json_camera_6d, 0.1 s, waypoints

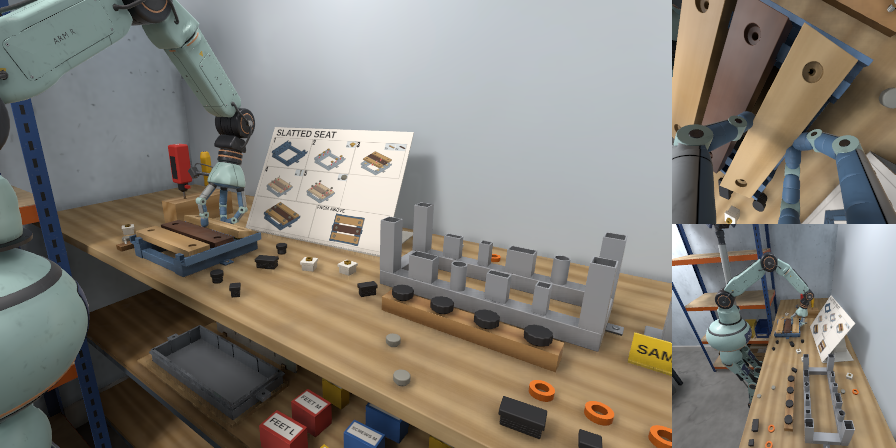R -288 -3 1021, -15 99 2, 60 7 80, 36, tips 0 -44 146, 6 16 139, -6 16 139. Base. Camera 354, -2 -95 -30
{"arm": {"position": [-0.288, -0.003, 1.021], "rotation": [-0.785, -0.135, 0.604, 0.600, 0.073, 0.797], "gripper": 0.036, "thumb": [0.000, -0.044, 0.146], "index": [0.006, 0.016, 0.139], "middle": [-0.006, 0.016, 0.139]}, "base": [0.000, 0.000, 0.000]}

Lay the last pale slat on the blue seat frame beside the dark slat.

{"arm": {"position": [-0.289, -0.002, 1.021], "rotation": [-0.786, -0.141, 0.603, 0.598, 0.075, 0.798], "gripper": 0.023, "thumb": [0.000, -0.046, 0.146], "index": [0.007, 0.017, 0.139], "middle": [-0.007, 0.017, 0.139]}, "base": [0.000, 0.000, 0.000]}
